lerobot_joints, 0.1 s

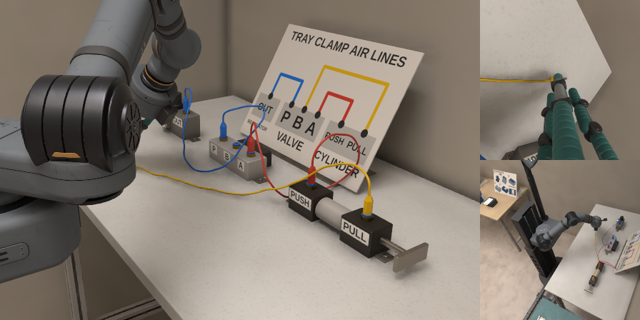R joints 52 -102 57 75 40 49 96, 382 392 899, -23 56 -80, -95 4 30, 28. Torso joints 758. Camera -9 -689 1334, 51 77 -39, 84 -55 0
{"j1.pos": 52.1, "j2.pos": -102.0, "j3.pos": 56.8, "j4.pos": 75.1, "j5.pos": 40.1, "j6.pos": 49.1, "j7.pos": 96.0, "grip.pos": 22, "t1.pos": 758.4}

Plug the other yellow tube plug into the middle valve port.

{"j1.pos": 52.6, "j2.pos": -102.4, "j3.pos": 57.0, "j4.pos": 75.0, "j5.pos": 40.8, "j6.pos": 49.1, "j7.pos": 95.4, "grip.pos": 22, "t1.pos": 758.4}
